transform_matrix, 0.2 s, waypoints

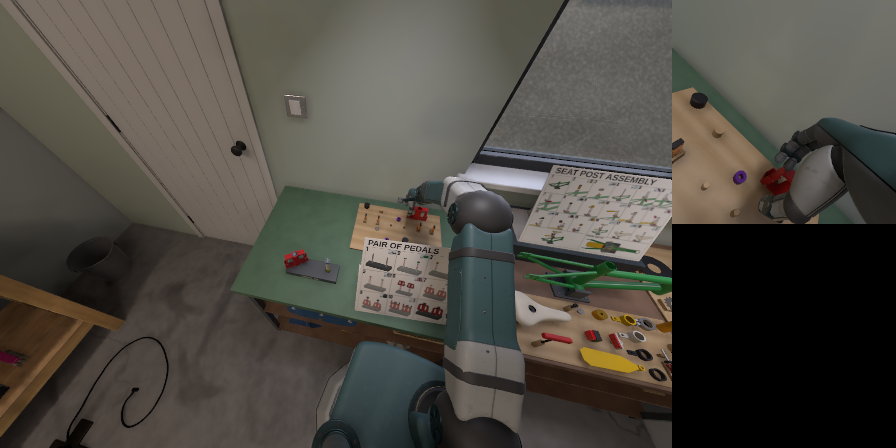R 744 192 122, -1 0 -100, 97 25 -1, 42, tips 15 18 125, 24 75 126, 7 75 125. Base. Head 25 52. Camera 8 205 858, 56 26 -79, 42 -91 0
matrix: -0.247 0.969 -0.012 0.744 0.969 0.247 -0.001 0.192 0.002 -0.011 -1.000 0.122; gripper: 0.042; thumb: 0.015 0.018 0.125; index: 0.024 0.075 0.126; middle: 0.007 0.075 0.125
base: 0.000 0.000 0.000
head: 0.436 0.908

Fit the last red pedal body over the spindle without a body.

matrix: -0.191 0.982 0.000 0.783 0.982 0.191 0.000 0.157 0.000 0.000 -1.000 0.117; middle: 0.007 0.075 0.126
